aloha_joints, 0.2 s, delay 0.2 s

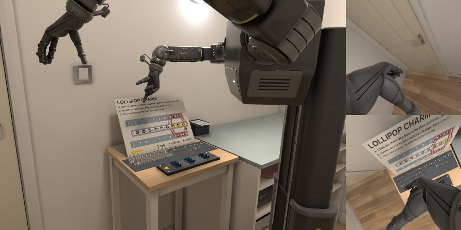R joints 6 86 -8 114 -85 68 -38, 458 -345 321, 48 73 -49, -18 -46 -87, 60, tips 13 -11 103, 13 88 104, 5 36 63, -8 34 56, -18 33 50. L joints 124 28 -112 99 83 -67 73, 568 70 461, 0 0 -100, -100 0 0, 81, tips 13 10 103, 18 -89 104, 3 -89 105, -11 -90 102, -24 -88 86. Torso joints 859. Base. Camera 238 682 466, 7 -97 -23, -100 -8 1
[2.156, 0.488, -1.955, 1.719, 1.448, -1.172, 1.267, 1.00, 0.013, 0.010, 0.103, 0.018, -0.089, 0.104, 0.003, -0.089, 0.105, -0.011, -0.090, 0.102, -0.024, -0.088, 0.086, 0.110, 1.499, -0.145, 1.992, -1.475, 1.187, -0.664, 0.74, 0.013, -0.011, 0.103, 0.013, 0.088, 0.104, 0.005, 0.036, 0.063, -0.008, 0.034, 0.056, -0.018, 0.033, 0.050, 0.859, 0.000, 0.000, 0.000]

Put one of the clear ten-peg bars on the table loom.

[2.157, 0.488, -1.955, 1.719, 1.449, -1.173, 1.266, 1.00, 0.013, 0.010, 0.103, 0.018, -0.089, 0.104, 0.003, -0.089, 0.105, -0.011, -0.090, 0.102, -0.024, -0.088, 0.086, -0.084, 1.374, -0.134, 1.916, -1.422, 1.179, 0.293, 0.74, 0.013, -0.010, 0.103, 0.013, 0.089, 0.104, 0.005, 0.037, 0.063, -0.009, 0.034, 0.056, -0.018, 0.033, 0.051, 0.859, 0.000, 0.000, 0.000]
